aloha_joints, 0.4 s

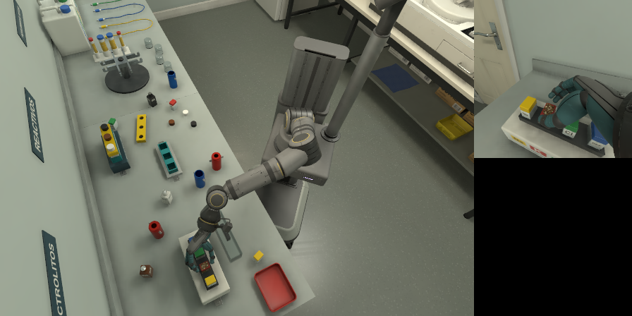R joints 162 -58 115 79 104 46 -17, 677 -150 122, 46 46 -76, 71 -70 0, 38, tips 13 14 104, 18 64 105, 4 65 105. Torso joints 515. Base. Camera 849 -17 1041, -53 -15 -84, -33 94 4
[2.826, -1.006, 2.011, 1.380, 1.808, 0.796, -0.298, 0.47, 0.013, 0.014, 0.104, 0.018, 0.064, 0.105, 0.004, 0.065, 0.105, 0.515, 0.000, 0.000, 0.000]

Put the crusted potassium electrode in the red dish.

[2.829, -1.052, 2.016, 1.388, 1.883, 0.792, -0.344, 0.29, 0.013, 0.019, 0.105, 0.018, 0.056, 0.105, 0.004, 0.056, 0.105, 0.515, 0.000, 0.000, 0.000]
